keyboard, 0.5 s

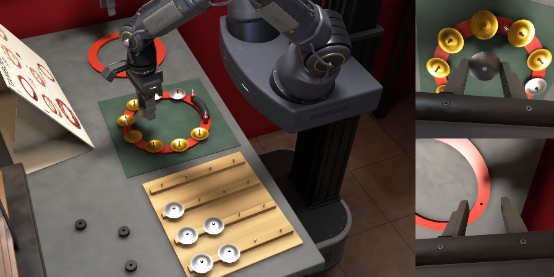R -301 855 1434, 0 100 0, -56 0 83, 44. L -149 879 997, 0 100 -1, -49 1 87, 43. Camera 1766, 0 70 71, 100 0 0

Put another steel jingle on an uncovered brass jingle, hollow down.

L> a44 f2 w78 q2 x4
